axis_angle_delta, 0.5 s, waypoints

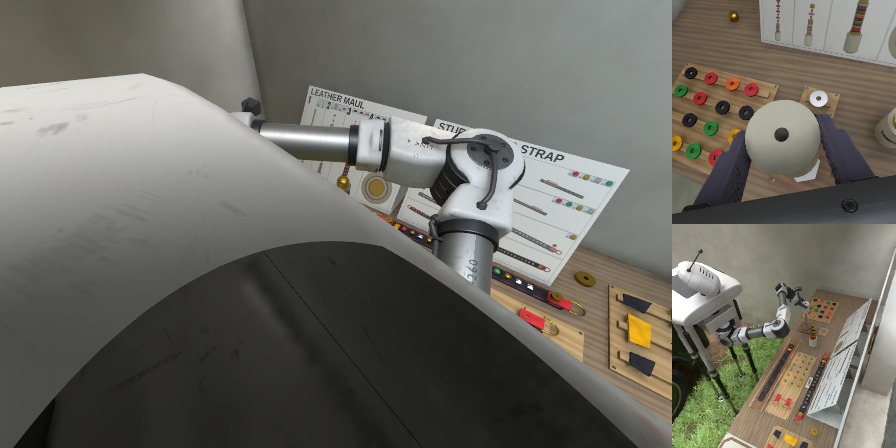R 419 555 1025, 50 49 -71, 70 -71 0, 55. Base. Head 50 46. Camera 221 62 1368, 44 53 -72, 77 -64 0

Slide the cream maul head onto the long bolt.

position: 0.0 -0.1 -11.5; gripper: 4.6
base: 0.0 0.0 0.0
